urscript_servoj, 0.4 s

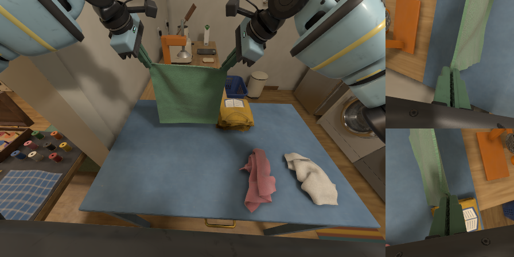R joints 115 26 -62 81 81 -84 -41, 632 -83 1147, 39 41 -82, 91 -1 42, 3. L joints 127 35 -78 84 86 -85 -43, 630 178 1153, 42 -18 -89, -90 0 -43, 2. Torso joints 426. Base. Head 3 48. Camera 182 4 1333, 67 3 -74, 5 -100 0
servoj([2.0084, 0.4502, -1.0820, 1.4174, 1.4216, -1.4621, -0.7148]) # right
rq_move(249) # right
servoj([2.2223, 0.6150, -1.3672, 1.4582, 1.5090, -1.4912, -0.7557]) # left
rq_move(249) # left
set_torso([0.426])
set_base([0.000, 0.000, 0.0000])
set_head([0.0521, 0.8384])

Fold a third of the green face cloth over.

servoj([2.0082, 0.4508, -1.0820, 1.4189, 1.4203, -1.4614, -0.7144]) # right
rq_move(255) # right
servoj([2.2223, 0.6157, -1.3671, 1.4596, 1.5080, -1.4904, -0.7551]) # left
rq_move(255) # left
set_base([0.000, 0.000, 0.0001])
